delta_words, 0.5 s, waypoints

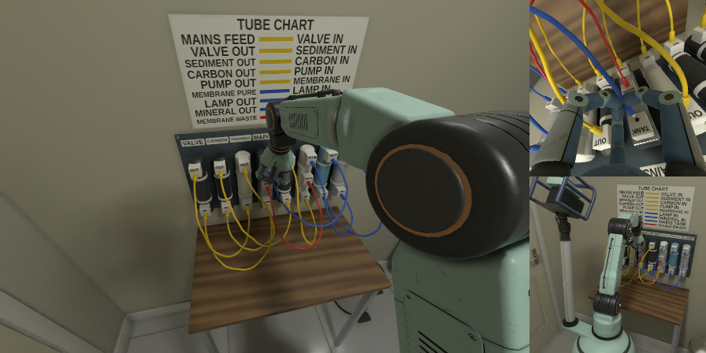R 32 396 525, -6 95 29, -70 -25 67, 0, tips 0 -1 133, 11 9 133, -8 4 132. Base. Head -8 36. Camera 1547, 0 59 81, 100 0 0

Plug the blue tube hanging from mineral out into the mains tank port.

R left 3 up 3 away 18 tipaway 0 open 6t500515488i482486484m518490483 B500500500 E500500
